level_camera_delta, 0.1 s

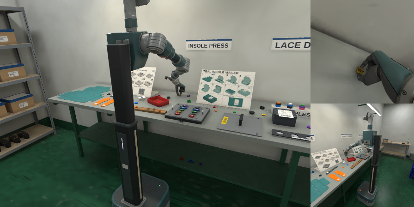R 207 585 1765, 0 100 0, 73 0 69, 8, tips 15 30 124, 15 63 125, 7 43 72, -10 40 64, -21 39 58. Base. Camera 603, -2 35 93, 100 4 0

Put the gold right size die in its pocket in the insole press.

R500499500500500500492t501515496i502486495m500500497r500500497l501500497 B500500500
